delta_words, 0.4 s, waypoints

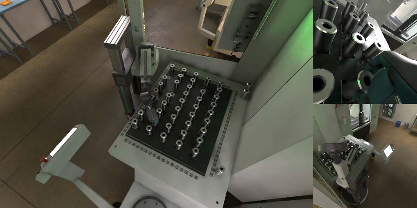R -16 1153 622, 0 100 0, 46 0 -89, 41, tips 15 15 122, 24 71 123, 5 70 123, -8 28 64, -17 30 56. Base. Camera 1216, 0 83 56, 100 0 0

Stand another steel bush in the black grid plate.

R down 1 away 1 tipaway 0 open 5t500497500i501503500m500503500r500500500l501500501 B500500500
